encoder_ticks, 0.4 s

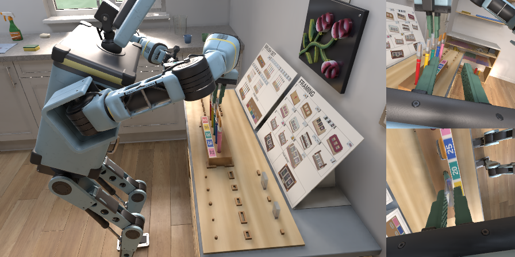R joints 138 13 -99 84 -62 97 -20, 479 -44 1056, -16 -10 -98, -99 2 16, 12. L joints 75 93 -68 136 14 35 -120, 356 196 1066, 25 -97 4, -97 -25 1, 36. Torso joints 410. Base. Camera 318 -989 1559, 6 83 -55, 100 -9 -2
3615,2199,917,3001,1338,3150,1815,12,2900,3109,1270,3601,2208,2441,679,36,410,0,0,2048

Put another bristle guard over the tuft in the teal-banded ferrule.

3635,2271,912,3138,1278,3034,1869,0,2901,3109,1271,3600,2208,2441,681,36,410,0,0,2048
